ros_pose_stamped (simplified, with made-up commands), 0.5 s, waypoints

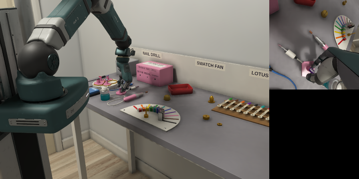R 175 544 832, -47 25 -84, 54 -67 -51, 10, tips 15 29 125, 15 65 125, 6 43 74. Base. Camera 458 -699 1273, -16 93 -34, 99 15 -5
pose: {position: {x: 0.1752, y: 0.5438, z: 0.8320}, orientation: {x: -0.895, y: -0.348, z: 0.183, w: 0.212}}
gripper: {position: 0.0099}
thumb: {thumb_x: 0.0150, thumb_y: 0.0289, thumb_z: 0.1245}
index: {index_x: 0.0151, index_y: 0.0645, index_z: 0.1250}
middle: {middle_x: 0.0064, middle_y: 0.0432, middle_z: 0.0740}
base: {forward: 0.0000, left: 0.0000, turn_left: 0.000}

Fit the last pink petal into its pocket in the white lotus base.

pose: {position: {x: 0.1753, y: 0.5440, z: 0.8271}, orientation: {x: -0.895, y: -0.348, z: 0.182, w: 0.212}}
gripper: {position: 0.0086}
thumb: {thumb_x: 0.0151, thumb_y: 0.0320, thumb_z: 0.1245}
index: {index_x: 0.0150, index_y: 0.0627, index_z: 0.1254}
middle: {middle_x: 0.0063, middle_y: 0.0429, middle_z: 0.0737}
